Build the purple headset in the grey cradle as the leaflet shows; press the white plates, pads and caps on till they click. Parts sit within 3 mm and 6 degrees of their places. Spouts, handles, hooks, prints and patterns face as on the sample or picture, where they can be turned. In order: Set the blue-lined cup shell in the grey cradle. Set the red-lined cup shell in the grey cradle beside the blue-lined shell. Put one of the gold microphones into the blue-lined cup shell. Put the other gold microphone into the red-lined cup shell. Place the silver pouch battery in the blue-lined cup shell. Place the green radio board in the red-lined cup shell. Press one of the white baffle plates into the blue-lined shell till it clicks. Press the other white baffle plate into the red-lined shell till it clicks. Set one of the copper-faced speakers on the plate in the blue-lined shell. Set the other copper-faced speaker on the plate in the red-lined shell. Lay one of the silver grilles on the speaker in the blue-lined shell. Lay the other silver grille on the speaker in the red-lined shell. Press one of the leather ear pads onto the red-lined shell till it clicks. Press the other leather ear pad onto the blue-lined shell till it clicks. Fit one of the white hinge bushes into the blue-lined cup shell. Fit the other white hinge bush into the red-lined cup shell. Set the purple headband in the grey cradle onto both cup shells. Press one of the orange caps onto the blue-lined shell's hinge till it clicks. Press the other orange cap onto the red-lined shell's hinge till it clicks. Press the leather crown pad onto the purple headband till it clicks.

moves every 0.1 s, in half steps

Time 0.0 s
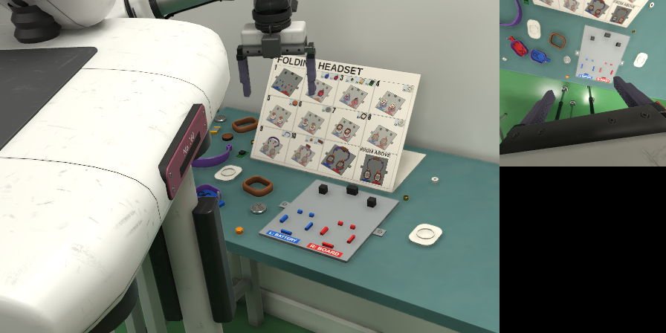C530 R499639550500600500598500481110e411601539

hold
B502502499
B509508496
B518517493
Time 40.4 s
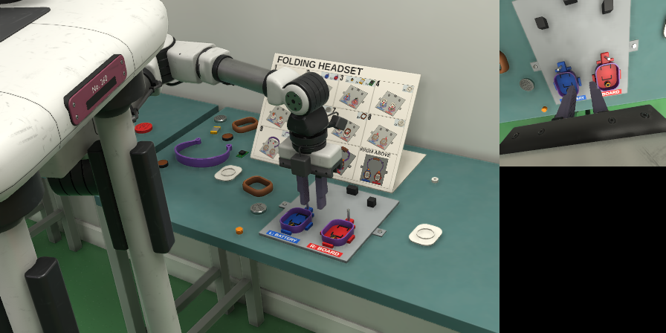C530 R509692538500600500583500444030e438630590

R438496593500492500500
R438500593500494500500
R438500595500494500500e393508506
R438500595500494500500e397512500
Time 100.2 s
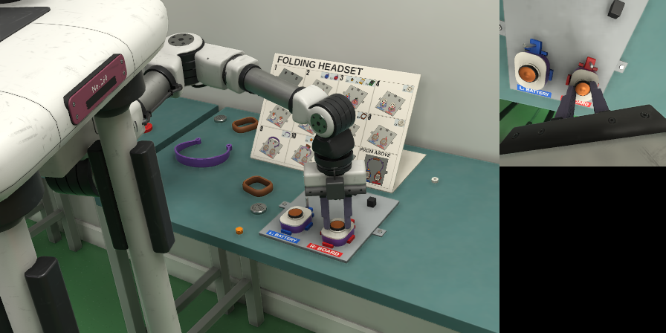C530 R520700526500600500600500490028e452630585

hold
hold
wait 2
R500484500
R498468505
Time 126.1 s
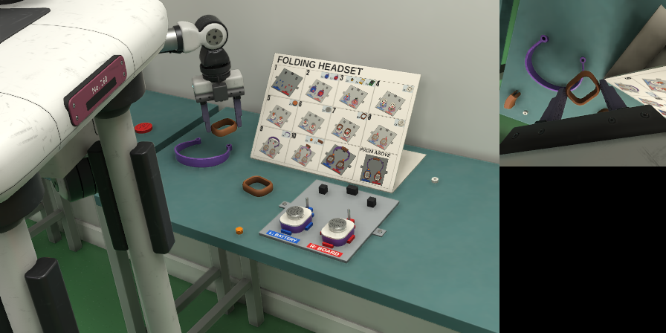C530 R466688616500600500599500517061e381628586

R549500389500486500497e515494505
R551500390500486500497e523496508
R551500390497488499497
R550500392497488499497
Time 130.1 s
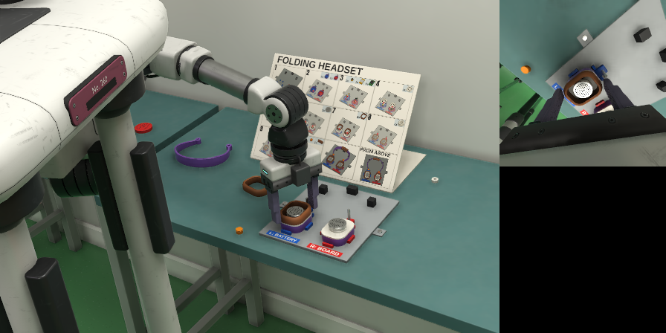C530 R501700540500600500588500548075e428625592

hold
R500486500
R500470500
R500470500
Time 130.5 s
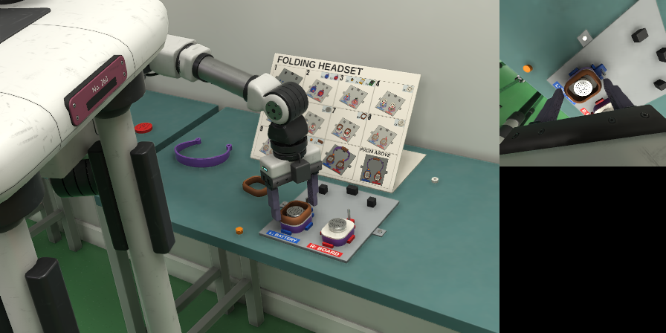C530 R501697540500600500588500548075e428624591

R500488500
hold
hold
R500500500500500500480
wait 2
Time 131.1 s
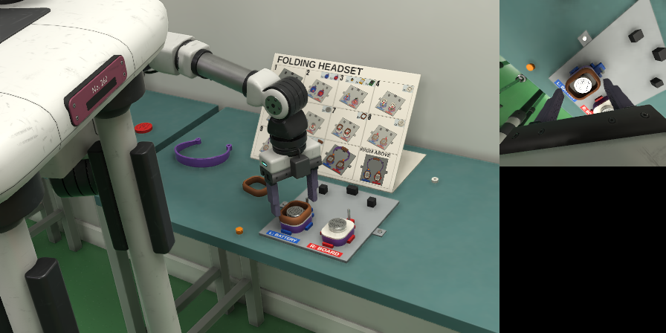C530 R501696540500600500588500548075e427623591

hold
hold
hold
hold
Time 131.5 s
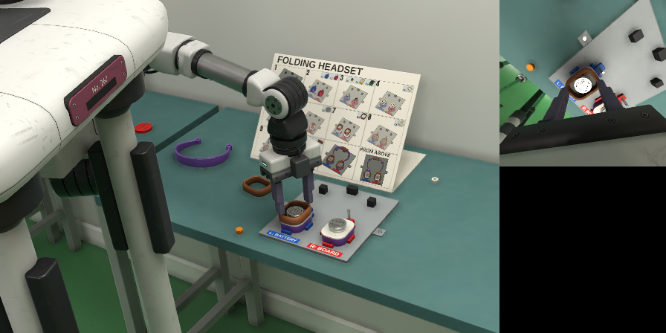C530 R501696540500600500588500548055e427623591

R500510500
R500522500
R500524500
R500524500
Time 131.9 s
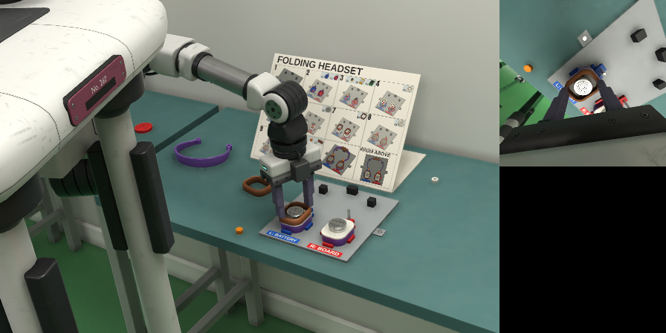C530 R501698540501600500588500548055e428624591

hold
R500520500
hold
hold
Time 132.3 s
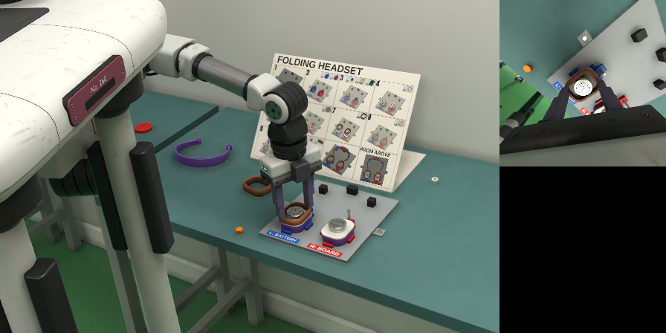C530 R501698540500600500588500548055e428624591

hold
hold
R500524500
R500528500
hold
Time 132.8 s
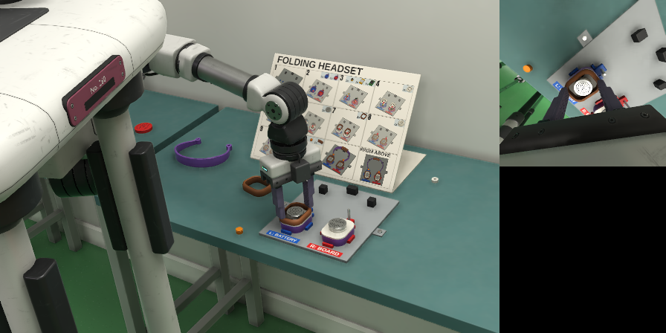C530 R501698540501600500588499548055e428624591

hold
R500532500
R500534500
R500536500
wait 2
R500528500
R500520500
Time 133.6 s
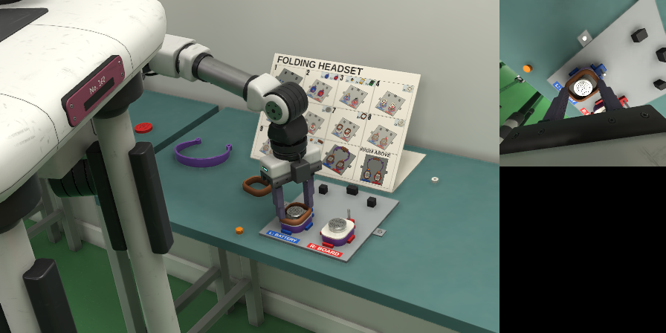C530 R501698540500600500588500548055e428624591

R500514500
R500510500
R500508500
R500506500
R501504502
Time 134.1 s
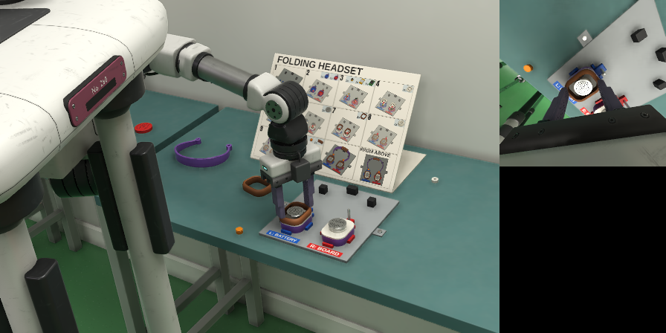C530 R501698540500600500588500548055e428624591

R501502502
R500500500
R500498500
R498494501
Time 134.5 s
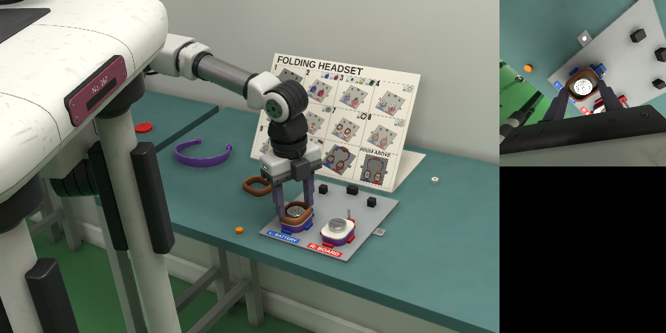C530 R501697540500600500588500548055e428623591

R498492501
R500494500
hold
hold
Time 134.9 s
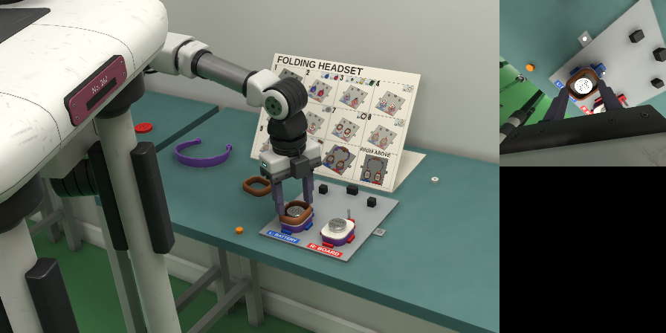C530 R501696540500600500588500548055e427623591

hold
R500500500500500500520
hold
hold
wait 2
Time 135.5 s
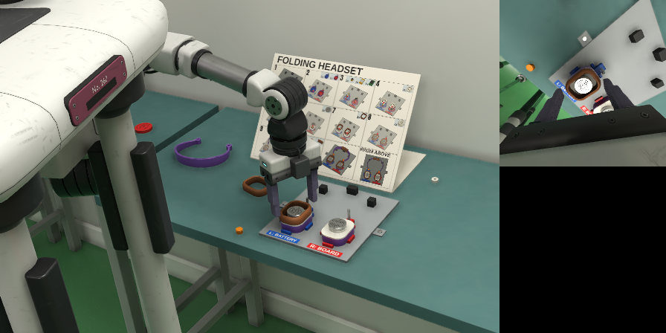C530 R501696540500600500588500548075e427623591

hold
R500506500
R500516500
R500520500500500500497
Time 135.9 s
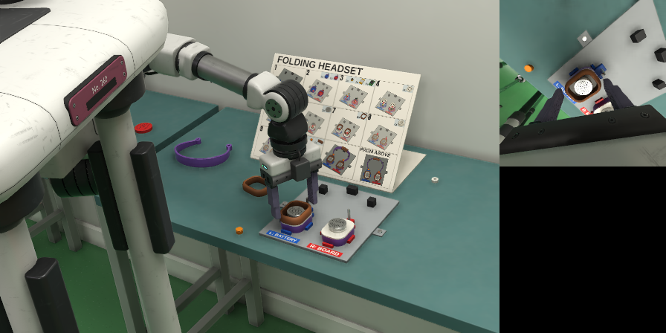C530 R501697540500600500588500548075e428623591

R500518500
R500510500
hold
R500502500500500500497
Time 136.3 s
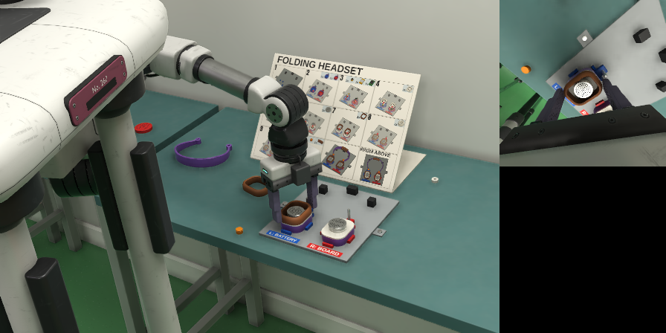C530 R501700540500600500588500548069e428625592

hold
R500502500500500500497
hold
R500500500500500500497
R500500500500500500497
R500500500500500500497
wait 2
R500496500
R500494500
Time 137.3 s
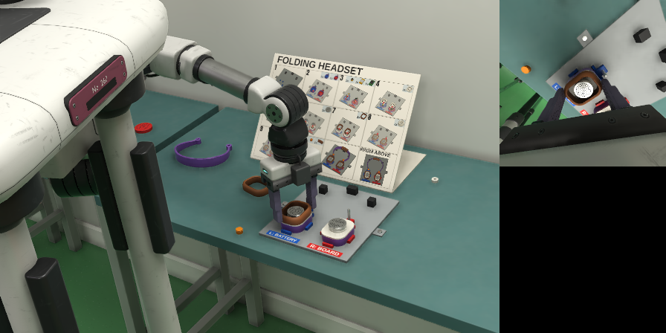C530 R501699540500600500588500548068e428625592

hold
R500498500500500500497
hold
hold
R500500500500500500497
R500500500500500500497
R500500500500500500497
R500500500500500500497
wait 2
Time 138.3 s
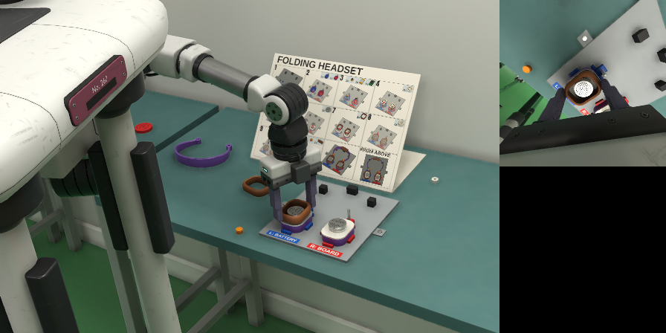C530 R501699540500600500588500548066e428624591

R500492500
R500484500
R500478500
R500480500500500500497
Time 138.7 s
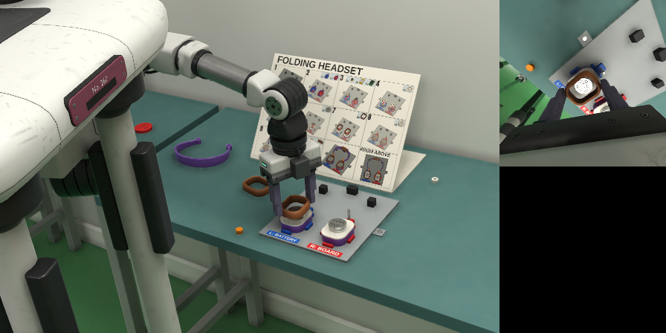C530 R501695540500600500588500548065e427623591

R500488500500500500497
R500496500500500500497
R500500500500500500497
R500500500500500500497
R500500500500500500497
R500500500500500500497
R500500500500500500497
R500500500500500500497
R500500500500500500497
R500500500500500500497
R500500500500500500497
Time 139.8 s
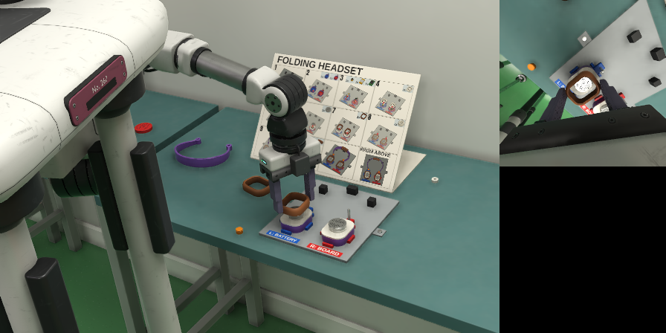C530 R501694540500600500588500548062e427622591

R501502502500500500497
R501506502500500500497
R501510502500500500497
R502512499500500500497
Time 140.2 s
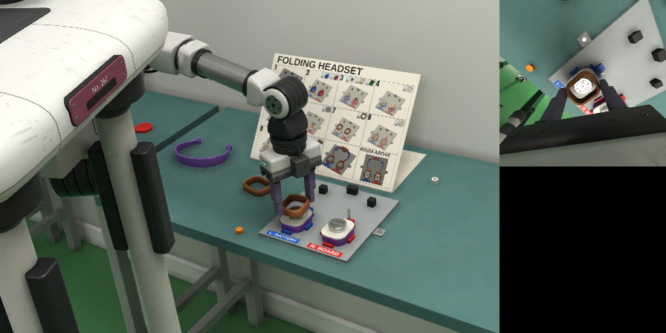C530 R501696540500600500588500548062e427623591

R502512499500500500497
R500512500500500500497
R500512500500500500497
R500512500500500500497
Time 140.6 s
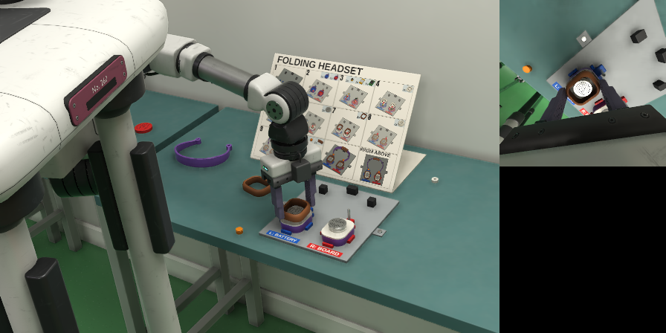C530 R501698540500600500588500548061e428624591

R500510500500500500497
R500508500500500500497
hold
R500502500
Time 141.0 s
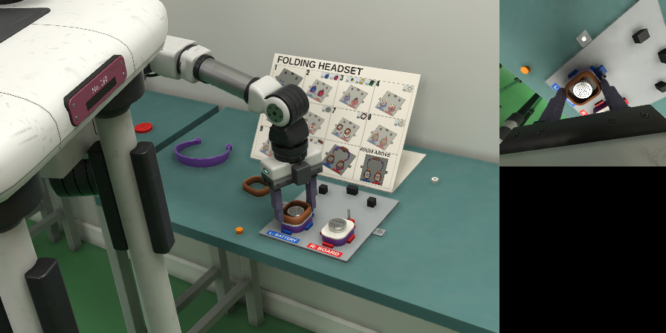C530 R501700540500600500588500548065e428625591

R500502500500500500497
hold
hold
R500502500500500500497
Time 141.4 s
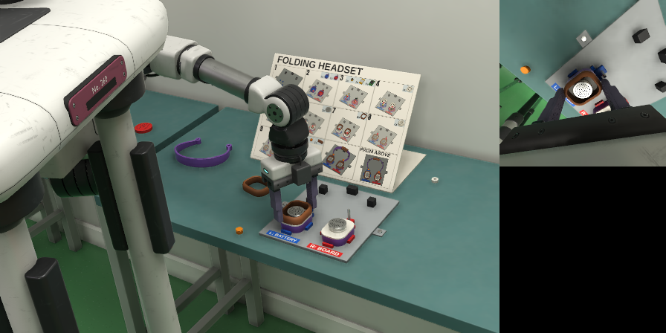C530 R501700540500600500588500548068e428625591

hold
hold
hold
R500502500500500500510
R500502500500500500507
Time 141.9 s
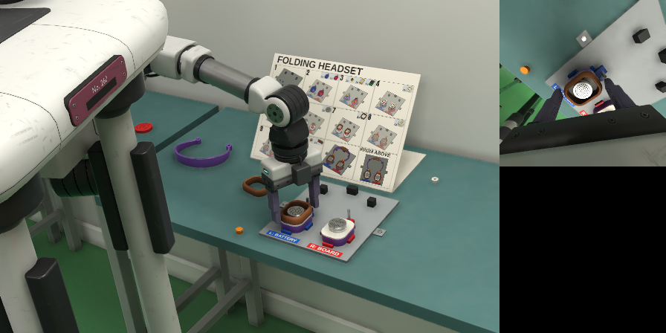C530 R501700540500600500588500548078e428625591

hold
hold
R500492500
R500476500
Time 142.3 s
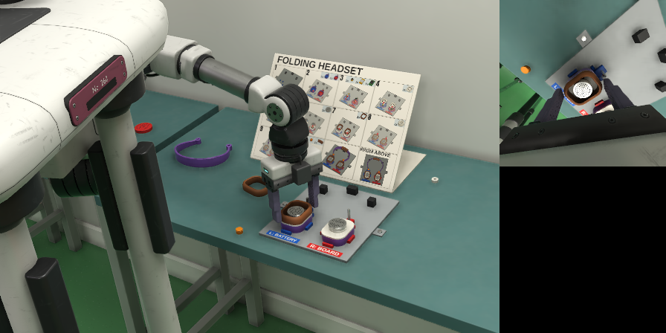C530 R501699540500600500588500548075e428624591

R500470500
hold
hold
hold
R499500498500500500479
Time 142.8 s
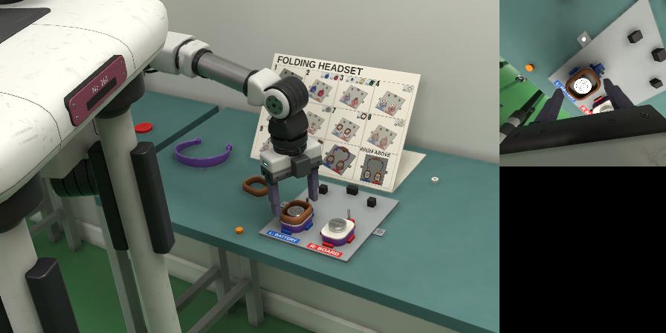C530 R501696540500600500588500548075e428622591

hold
hold
hold
hold
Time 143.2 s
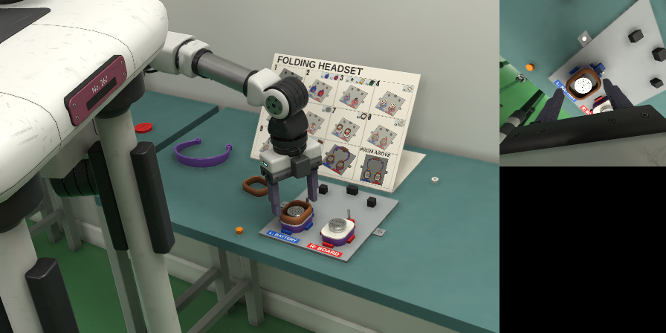C530 R501696540500600500588500548066e428622591

hold
hold
hold
R500506500
R500518500
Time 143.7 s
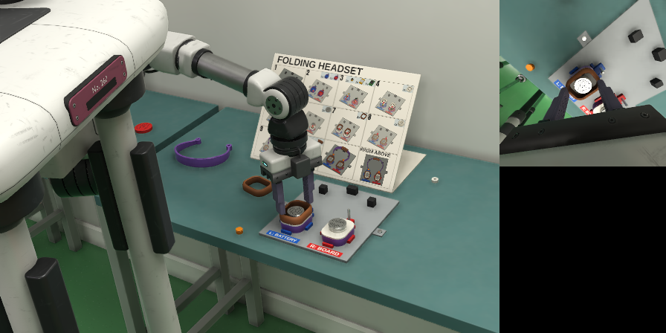C530 R501696540500600500588500548054e428623591

R500524500e503520503
R500524500
R500522500
hold
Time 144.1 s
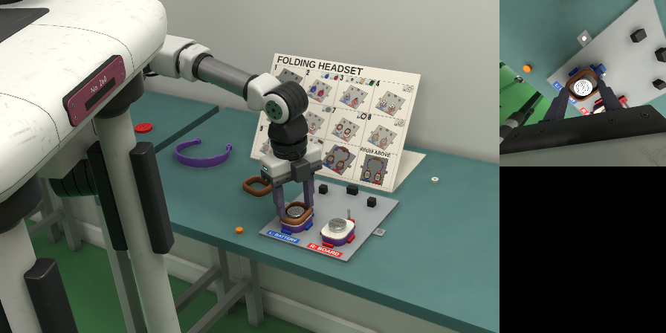C530 R501698540501600500588499548054e428625591

R501520502
hold
hold
R500524500
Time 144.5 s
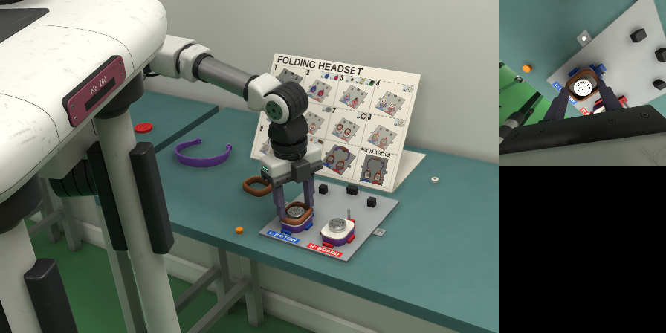C530 R501698540501600500588499548054e428625591

R500528500
R500534500
R500536500
R500538500
hold
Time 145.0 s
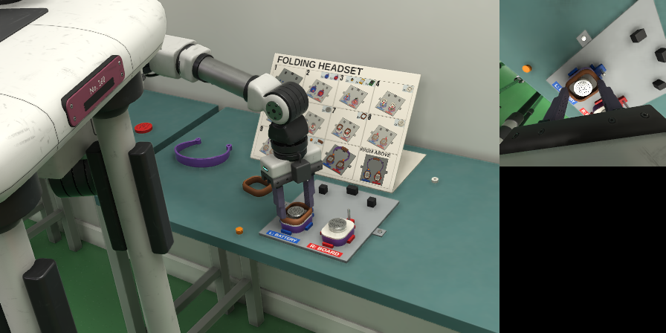C530 R501698540501600500588499548054e428625591

hold
R500512500
R500490500
R500486500
R500488500500500500521
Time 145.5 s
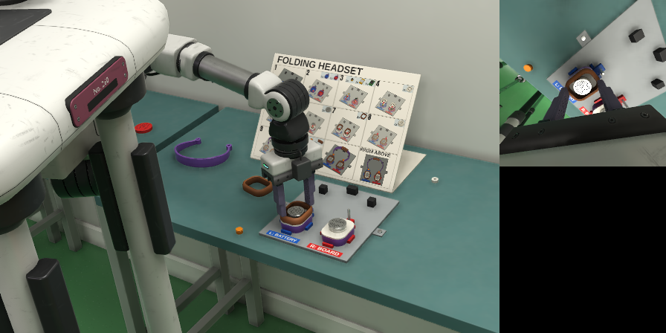C530 R502697540500600500588500548054e428624591

hold
hold
hold
hold
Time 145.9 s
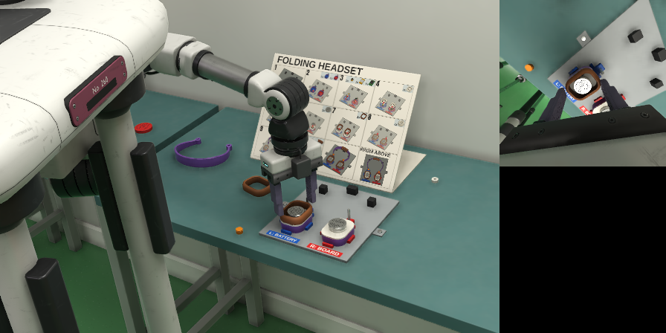C530 R501696540500600500588500548072e428623591

hold
R500502500
R500510500
R500518500
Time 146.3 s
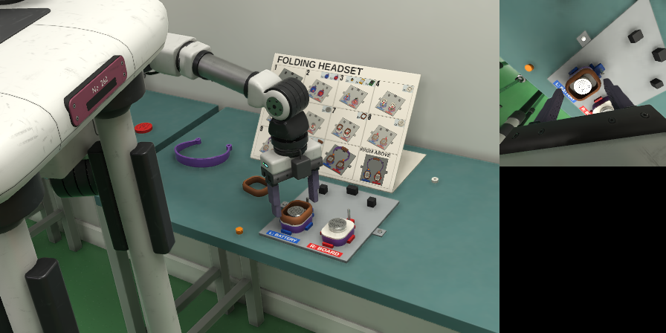C530 R501696540500600500588500548075e428624591

R500520500
R500514500
R500508500
hold
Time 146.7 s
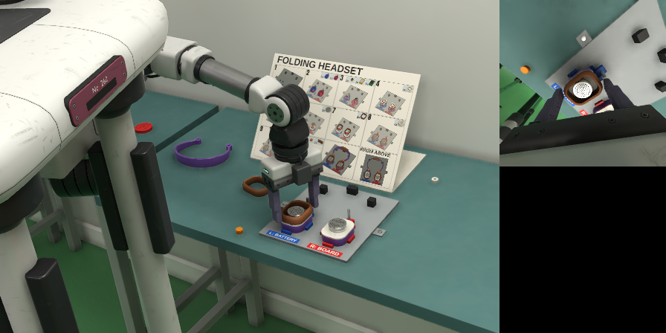C530 R501699540500600500588500548075e428625592

hold
R500500500500500500497
hold
hold
R500500500500500500497
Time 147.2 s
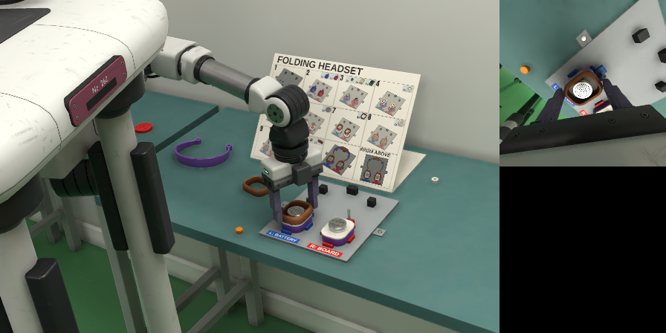C530 R501700540500600500588500548072e428625592

hold
R500500500500500500497
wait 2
R500498500
R500490500
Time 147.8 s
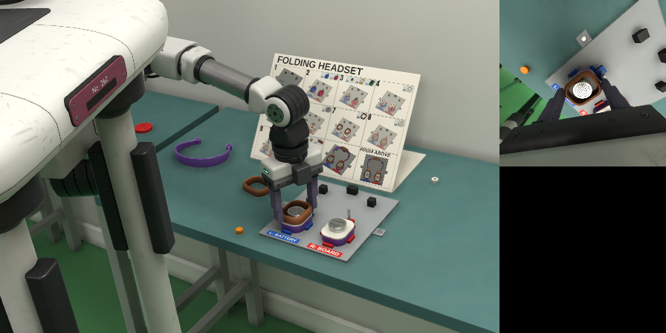C530 R501700540500600500588500548068e428625592

R500480500
R500476500
R499476498
R500486500500500500497
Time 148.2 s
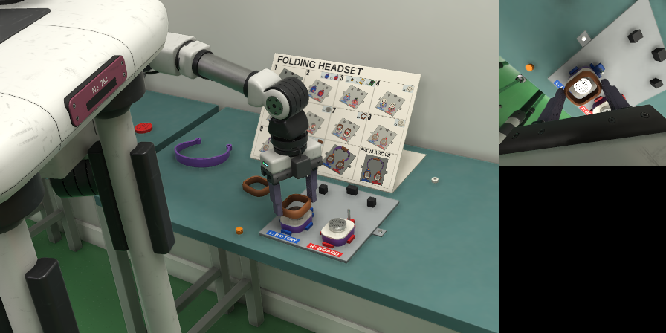C530 R501695540500600500588500548068e428623591

R500494500
hold
hold
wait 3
R500502500500500500497
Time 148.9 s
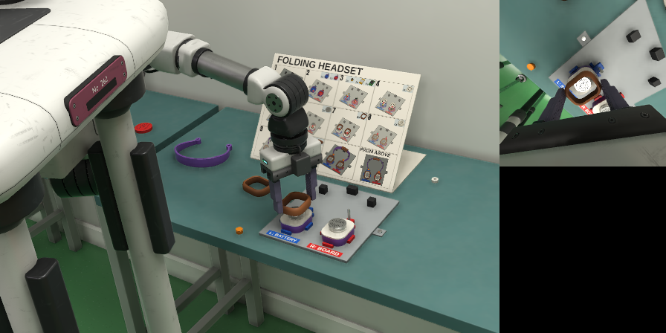C530 R501694540500600500588500548066e428622591

R500504500
R498508501
R498510501
R500512500
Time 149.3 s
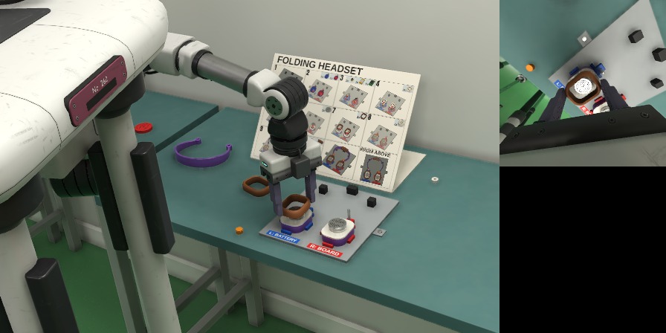C530 R501696540500600500588500548065e428623591

R502512499
R500512500
R500512500
R500512500
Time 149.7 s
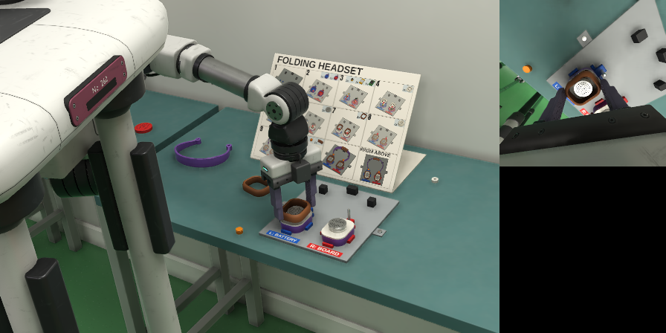C530 R501699540500600500588500548064e428624591

R500512500
R500508500
hold
hold
R500502500500500500508
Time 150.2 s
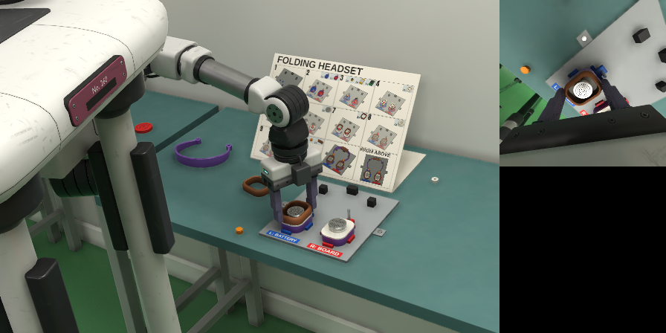C530 R501700540500600500588500548068e428625592

R500502500500500500490
R500504500
hold
R500508500
R500512500
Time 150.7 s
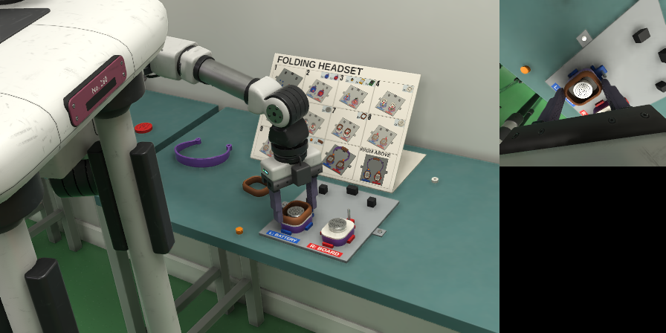C530 R501700540500600500588500548068e428625592

R500516500
R500518500
R500520500
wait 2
R500524500
R500528500
R500532500
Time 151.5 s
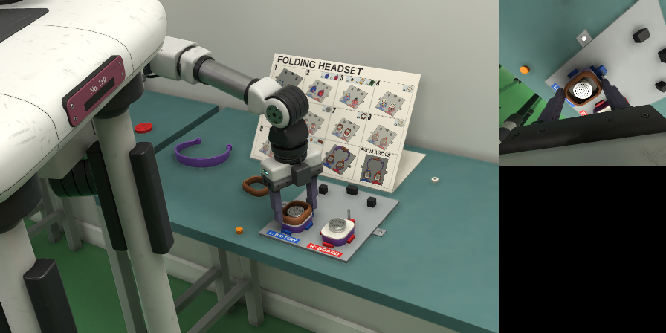C530 R501700540501600500588499548068e429625592

R500534500
R500530500
hold
hold
R498516501
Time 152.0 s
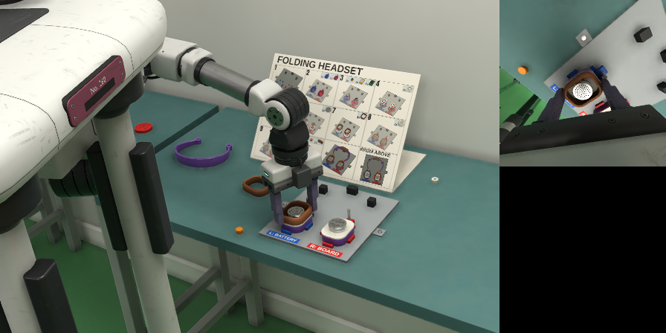C530 R501701540500600500588499548068e429626592

R498508501
R498504501
R498500501
R500498500
R500496500
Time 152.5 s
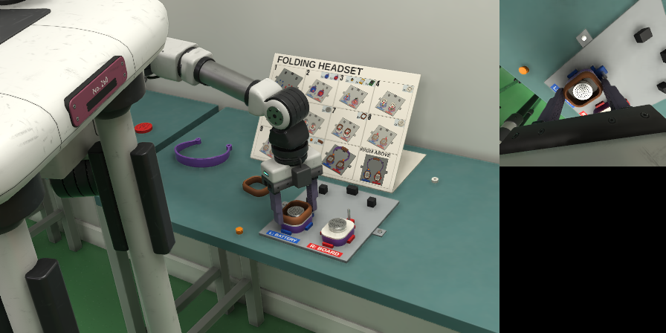C530 R501701540500600500588500548068e428626592

R500496500
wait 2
R500500500500500500490
R500500500500500500490
R500500500500500500490
hold
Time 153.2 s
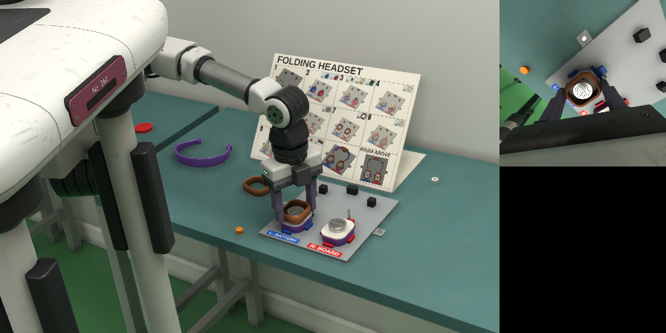C530 R501700540500600500588500548065e428625592

R500500500500500500490
R500500500500500500490
R500500500500500500490
R500500500500500500490
R500500500500500500490
R500500500500500500490
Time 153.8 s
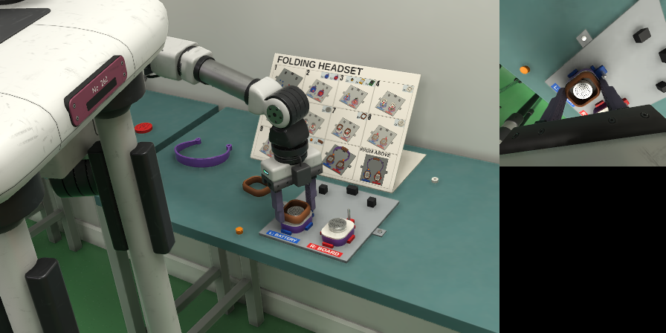C530 R501700540500600500588500548061e428625592

R500500500500500500490
R500502500500500500490
R500502500500500500490
R500500500500500500490
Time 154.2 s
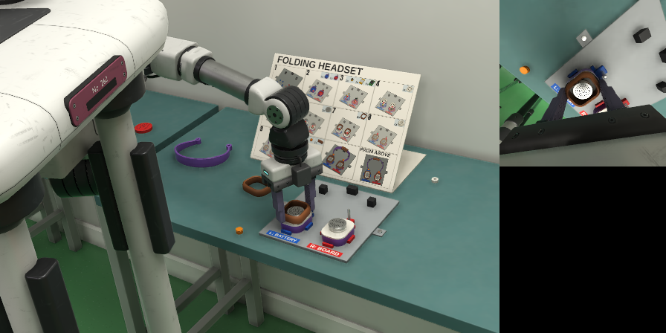C530 R501700540500600500588500548059e428625592

R500500500500500500490
R500500500500500500490
R500500500500500500490
R500496500500500500497
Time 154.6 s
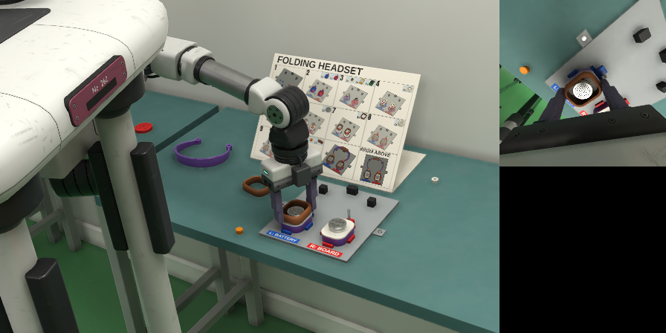C530 R501700540500600500588500548065e428625592

R500482500
R505466496
R531458479500500500497
R556460461
